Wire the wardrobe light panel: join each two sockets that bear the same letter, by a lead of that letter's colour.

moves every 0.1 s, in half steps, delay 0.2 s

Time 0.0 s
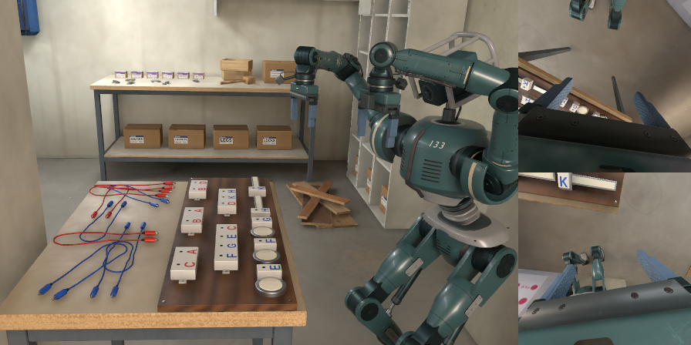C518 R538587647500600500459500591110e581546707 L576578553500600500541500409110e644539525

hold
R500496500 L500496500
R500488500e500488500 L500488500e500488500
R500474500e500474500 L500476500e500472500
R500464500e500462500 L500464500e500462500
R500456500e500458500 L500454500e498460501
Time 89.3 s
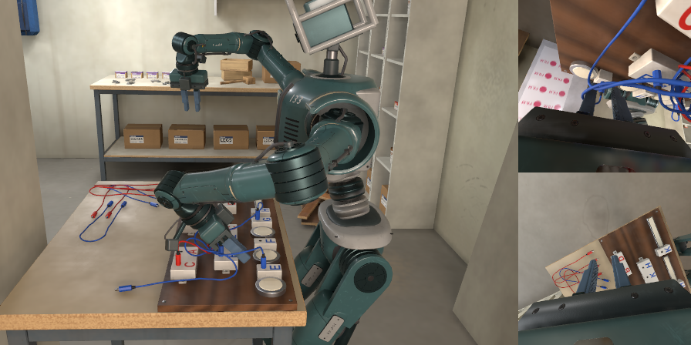C518 R447576635505597526598500481026e498526673 L491622481562577517474500597026e515558429

L422444487488504544500
L416454488489504546500
L410466489489502546500
L405478489489502546500
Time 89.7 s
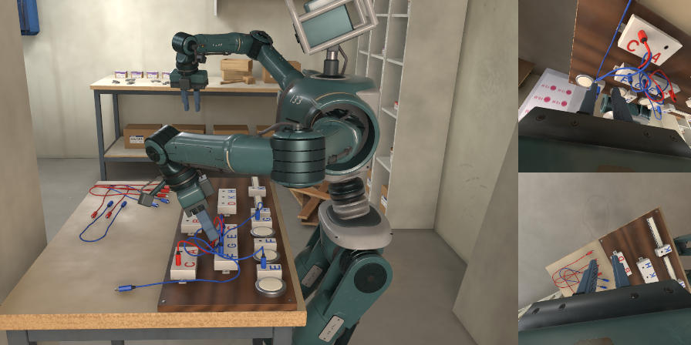C518 R447576636505597526598500481026e498527673 L474609478534594508477500597026e516552430

L404488487491504545500e488482508
L404498487491504545500e491490504
L406506486489504546500e489498505
L410520489489504546500
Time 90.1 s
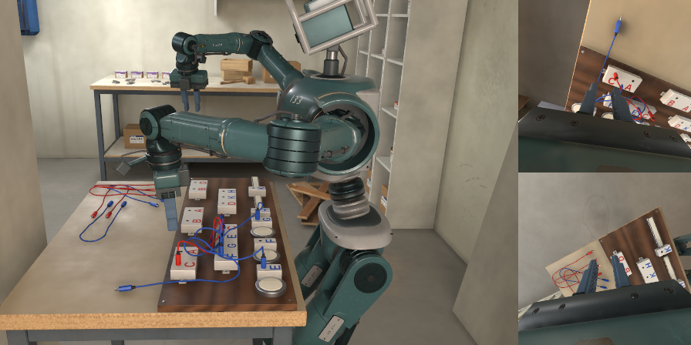C518 R447576636505597526598500481026e498526673 L452606475500600500479500598026e513549431

L417536490492502546500
L437560491493502544500
L461578493493504539500
L479576499495504527500
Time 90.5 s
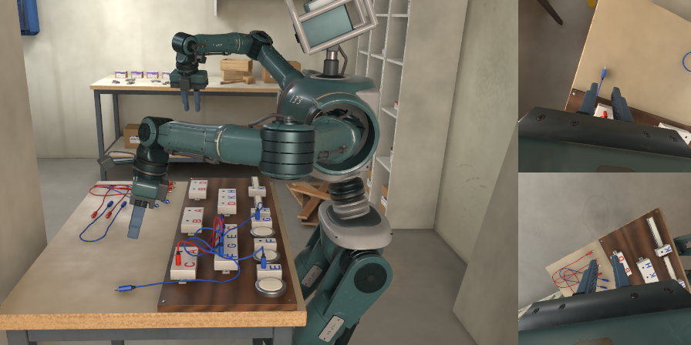C518 R447576636505597526598500481026e498527673 L433616473463593493482500598026e512552431

L494566501498502514500
L500550500
L502536499
L502520499
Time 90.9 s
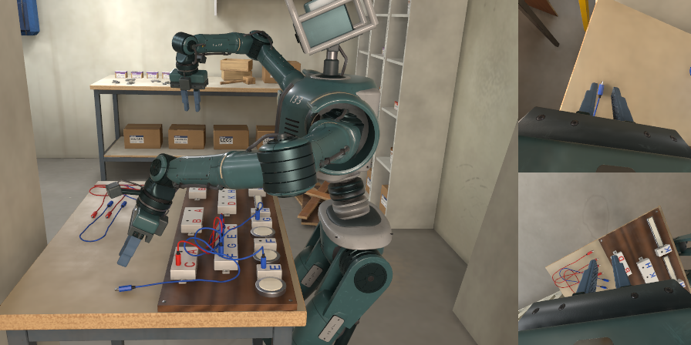C518 R447576636505597526598500481026e498527673 L431628473454588492483500599026e512558431

hold
hold
hold
L502514499499498507500
L503528501498496514500
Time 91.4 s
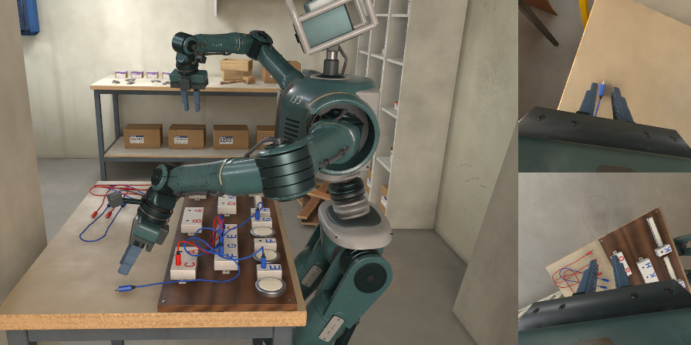C518 R447576636505597526598500481026e498527673 L432630473454588492483500599026e512559431

L503536501499498512500e500512500
L502538499e493508504
L500536500
L500528500
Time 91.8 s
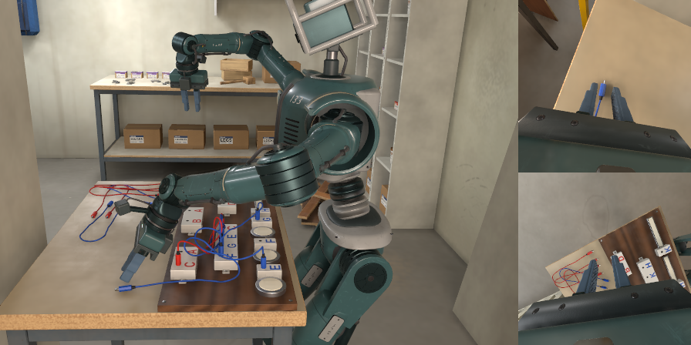C518 R447576635505597526598500481026e498526673 L432637473448585491482500598026e512562431

L500520500
L500514500500500500481
hold
hold
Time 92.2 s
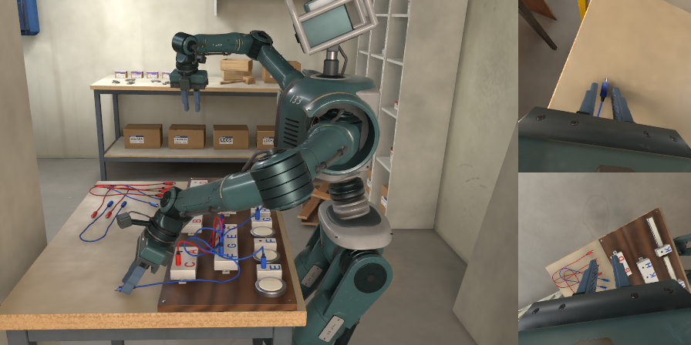C518 R447576636505597526598500481026e498527673 L432642473448585491482500598026e510563431

hold
L500498500
L500482500
L500460500
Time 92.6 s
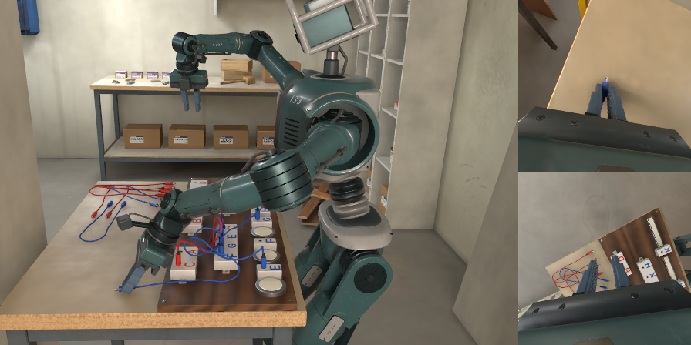C518 R447576636505597526598500481026e498527673 L432642473448585490482500598011e510563431

L501442502500502496500
L503430501500504491500
L506418504502506481500e506462499
L511410508504510471500e497458504
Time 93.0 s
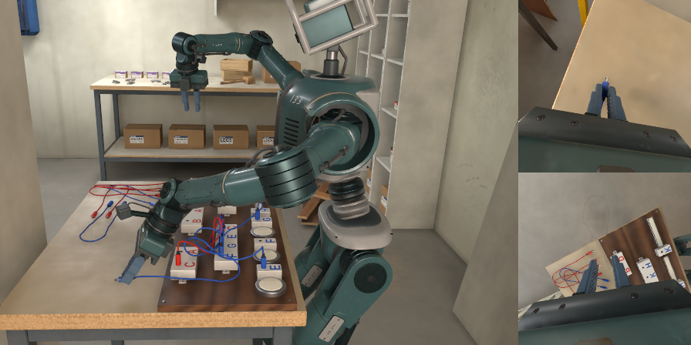C518 R447576636505597526598500481026e498527673 L432632473449586491483500598011e513560430

L522408518504514462500e488460508
L537414526504514458500e478458515
L556430537504516454500
L572448547502516454500
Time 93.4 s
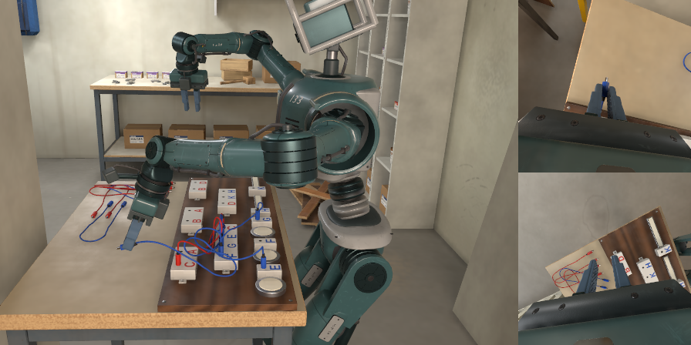C518 R447576635505597526598500481026e498526673 L436613475470595497491500600011e511550432

L585468554499516453500
L591482558499516453500
L593492557498516454500
L593498557495514453500e458484532
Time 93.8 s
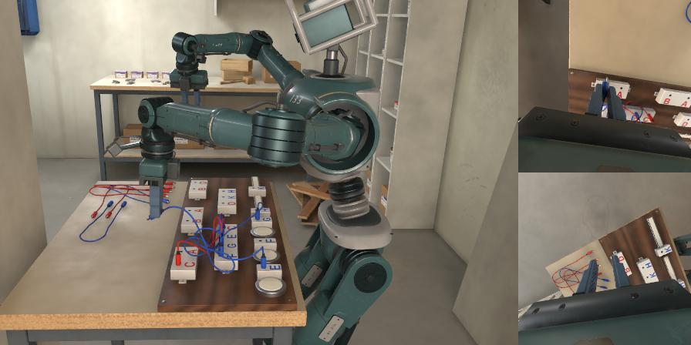C518 R447576636505597526598500481026e498526673 L453602486504600500504500600011e505545436

L594502559495514453500e455486536
L594506559493516454500e452494537
L592512555491516455500e449502541
L589516554492514457500e445512547
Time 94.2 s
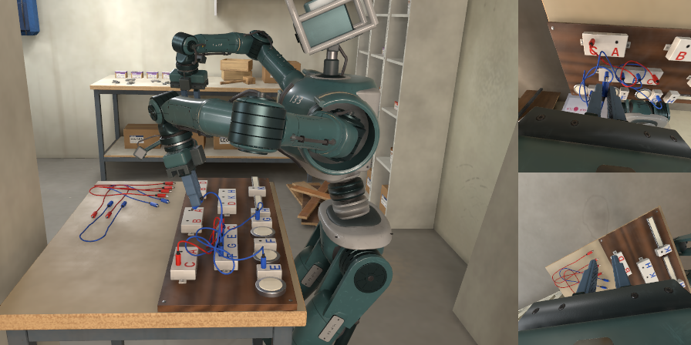C518 R447576636505597526598500481026e498526673 L473601499537593494516500599011e496543443

L587520553490514458500e444518550
L583530550489512461500e442526558
L568550542491512464500
L551568531493510472500
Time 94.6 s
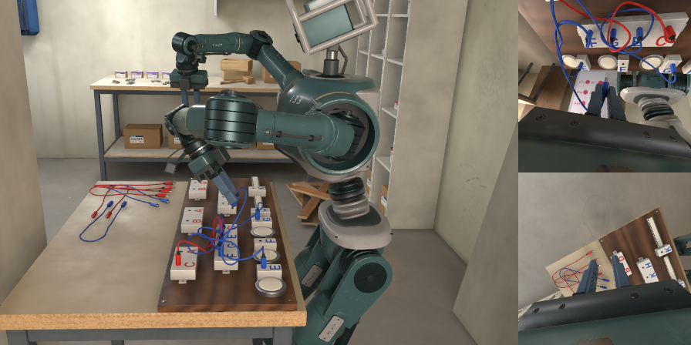C518 R447576635505597526598500481026e498526673 L493605511563575482527501596011e483546455

L531570518496504484500
L513560509498502492500
L504546504
L501532502
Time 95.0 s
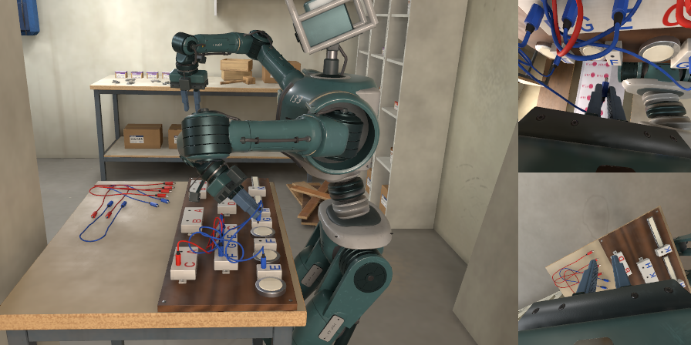C518 R447576636505597526598500481026e498526673 L503619517575561474533500594011e476558464

L500518500
hold
hold
hold
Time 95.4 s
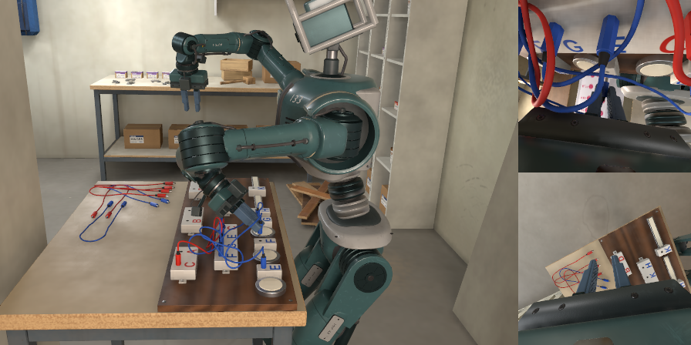C518 R447576636505597526598500481026e498526673 L503625517575561474534500594011e475561464

L501500497
L503504496
L504508498
L502510499
L500510500
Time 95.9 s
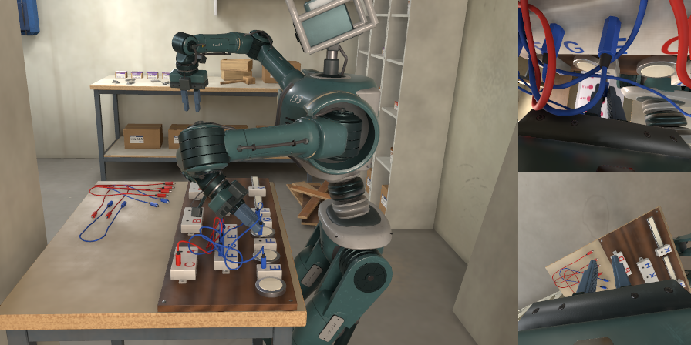C518 R447576636505597526598500481026e498526673 L504626516575561474533500594011e476561464

L500510500
L500510500
L500512500
L500514500
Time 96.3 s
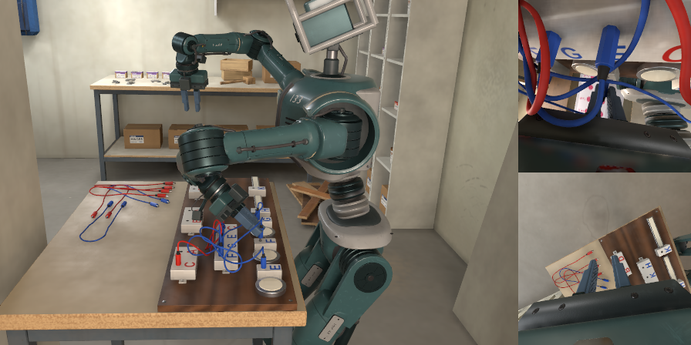C518 R447576636505597526598500481026e498526673 L504628517575561474533500594011e475562464

L500516500
L500520500
L500522500
L500520500
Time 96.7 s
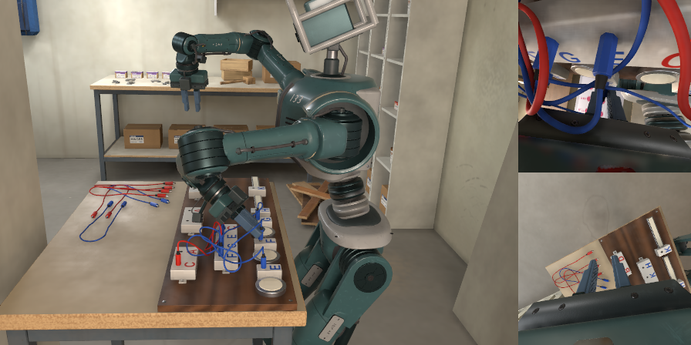C518 R447576636505597526598500481026e498526673 L504629517575560473534500594011e475563465

hold
hold
L500508500
L500502500501500502515
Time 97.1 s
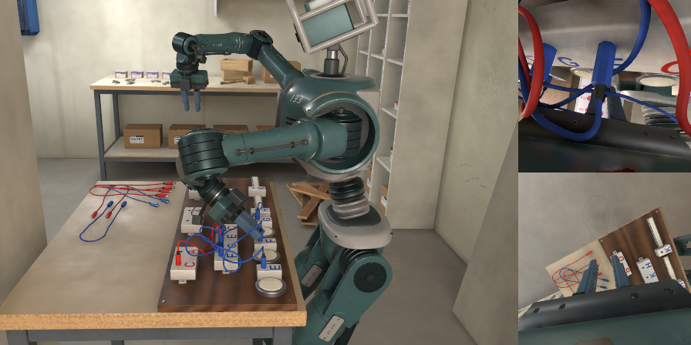C518 R447576636505597526598500481026e498526673 L504630517576559473534500594011e475564466

L500500500500500500500
hold
hold
L498500501
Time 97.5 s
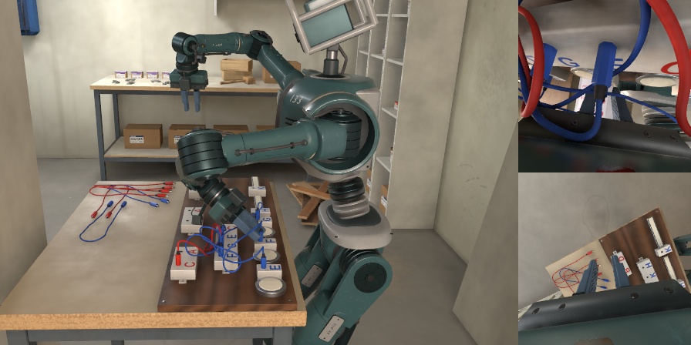C518 R447576636505597526598500481026e498526673 L504630517575560473534500594026e475564465

L487496504
L472490512
L457482517
L449470519
L456448515e494466514
